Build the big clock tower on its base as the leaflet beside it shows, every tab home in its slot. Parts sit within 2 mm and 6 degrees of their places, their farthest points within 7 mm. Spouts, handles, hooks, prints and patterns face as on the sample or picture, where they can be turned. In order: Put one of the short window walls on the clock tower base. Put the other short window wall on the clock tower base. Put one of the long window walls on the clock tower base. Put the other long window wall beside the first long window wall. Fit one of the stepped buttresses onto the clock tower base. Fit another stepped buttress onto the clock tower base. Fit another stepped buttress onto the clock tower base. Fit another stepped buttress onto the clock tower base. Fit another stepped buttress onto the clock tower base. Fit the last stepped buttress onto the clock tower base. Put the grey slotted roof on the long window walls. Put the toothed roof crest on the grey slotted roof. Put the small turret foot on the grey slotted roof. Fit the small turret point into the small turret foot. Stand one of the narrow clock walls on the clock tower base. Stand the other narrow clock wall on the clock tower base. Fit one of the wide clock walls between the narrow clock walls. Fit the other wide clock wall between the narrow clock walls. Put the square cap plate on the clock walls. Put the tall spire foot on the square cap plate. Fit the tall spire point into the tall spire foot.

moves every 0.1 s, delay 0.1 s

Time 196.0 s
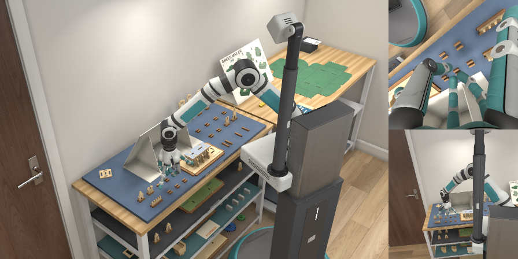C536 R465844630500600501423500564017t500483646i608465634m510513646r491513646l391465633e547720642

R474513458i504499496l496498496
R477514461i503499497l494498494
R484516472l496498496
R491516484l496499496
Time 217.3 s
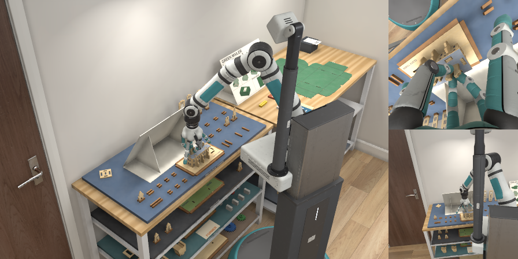C536 R492841676500600504421497561009t500488645i599468640m506510644r491511646l403469642e565708659

R491475490t500499500i502499498m501501500r499501500l497499498
R481484479t500497501i505498496m503503502r499502500l491497493
R473493471500501500500t500496502i512496491m503504503r499503501l489496492
R468499466l490497492
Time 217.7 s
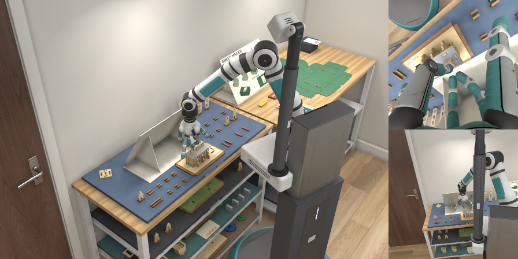C536 R487831671500600504421497561012t500486645i598468641m507510644r491512646l400468640e568706657

R467502464499501500500t500498501i508497494m502502502l492497493
R467504464m501502501l496499496
R467505465i504499496l497499498
R467506465499501501500i505499495
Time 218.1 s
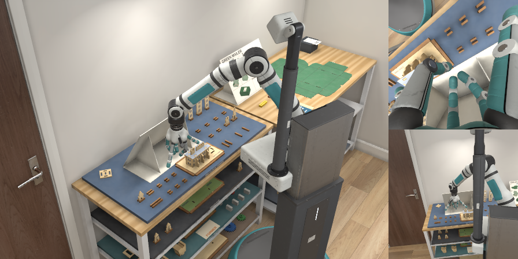C536 R472832655500600504422498562019t500483646i608465634m510514646r490514647l392465634e557712652

R467506465498501501500i504499496l496499496
R467507465
R467507465
R468508465499501501500
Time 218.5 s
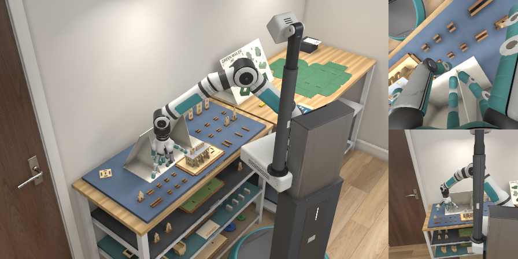C536 R457835639500600502422499563019t500483646i612464629m510515646r490514647l389464631e545721646

R468509465
R468510465
R469513466499501500500
R472515469
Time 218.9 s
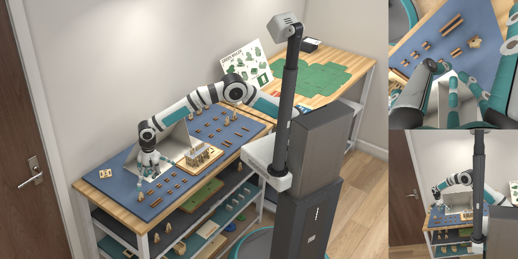C536 R442839623500600502423499563019t500483646i612464629m510515646r490514647l388464629e534735639

R480516478
R489515488
R496509495
R500502499499500501500
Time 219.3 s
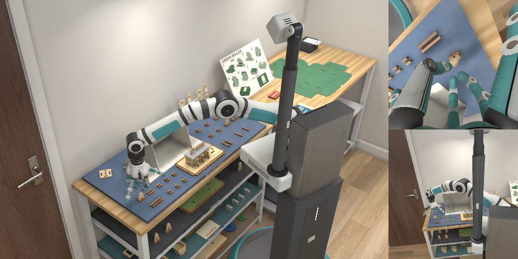C536 R432847613501600501423500564019t500483646i612464629m510515647r490514647l388464629e527750634

hold
hold
hold
R502511500
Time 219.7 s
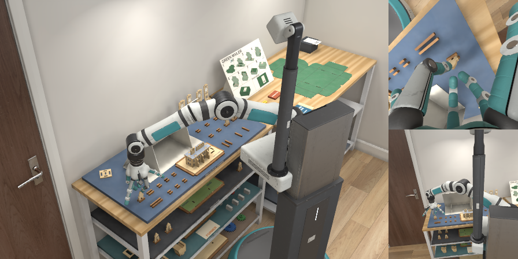C536 R432847613500600500423500564019t500483646i612464629m510515647r490514647l388464629e527751634

R502521500t500501500m499499500r501498500
R501516500t500505500m497496500r503496500
hold
Rt500505500m497496500r503495500
